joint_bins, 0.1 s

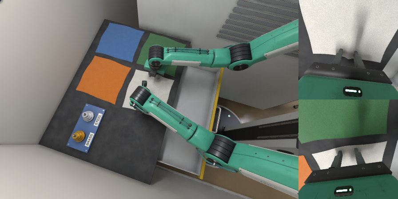R joints 30 -8 -17 60 2 -91 105, 641 -74 834, 0 0 -100, -100 -5 0, 40. L joints 27 -3 -14 66 4 -93 -73, 632 136 834, 0 0 -100, -100 -5 0, 36. Torso joints 828. Base. Camera 533 299 1606, 10 -28 -96, -93 -36 0

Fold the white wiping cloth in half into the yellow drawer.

128 128 128 128 128 128 128 88 128 128 128 129 128 128 128 78 128 128 128 128
